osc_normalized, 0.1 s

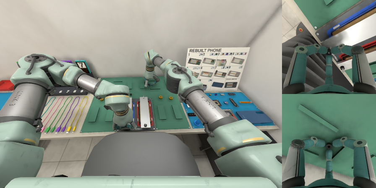R 666 -62 -1, 0 0 -100, -7 100 0, 23, tips 0 -20 132, 17 10 132, -17 10 132. L 311 79 42, 0 0 -100, 100 3 0, 12, tips 0 14 132, 12 -7 132, -12 -7 132. Base. Head 0 48. Camera 106 1 521, 67 0 -75, 0 -100 0

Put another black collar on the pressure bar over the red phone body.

[0.000, 0.000, 0.000, 0.000, 0.000, 0.000, 0.67, 0.000, 0.000, 0.000, 0.000, 0.000, 0.000, 0.000, 0.000, 0.000, 0.001, 0.000, -0.017, 0.000, 0.000, 0.000, 1.00, 0.000, 0.000, 0.000, 0.000, 0.008, -0.006, 0.000, 0.000, 0.000, 0.000, 0.000, 0.000, 0.000, 0.000]
